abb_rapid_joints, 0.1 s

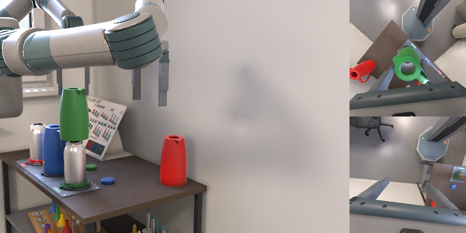R joints 107 76 -84 132 -71 104 -122, 397 -391 445, 0 0 -100, 0 100 0, 128. L joints 131 39 -123 138 109 -65 141, 400 178 397, -1 0 -100, -82 57 0, 93. Torso joints 816. Base. Camera -243 -1421 626, 57 80 -19, 82 -58 2
T_ROB_R: MoveAbsJ [107.0,76.2,-83.7,131.9,-71.5,104.2,-121.8], vmax, fine, tool0;
T_ROB_R: g_MoveTo 128.0;
T_ROB_L: MoveAbsJ [131.3,38.8,-122.8,138.3,109.4,-64.8,141.2], vmax, fine, tool0;
T_ROB_L: g_MoveTo 92.6;
Set_torso [816.3];
Set_base [0.0,0.0,0.0];

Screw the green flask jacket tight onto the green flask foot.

T_ROB_L: MoveAbsJ [128.2,38.3,-124.7,139.6,103.6,-62.7,144.3], vmax, fine, tool0;
T_ROB_L: g_MoveTo 82.5;
Set_base [0.0,-0.1,0.0];
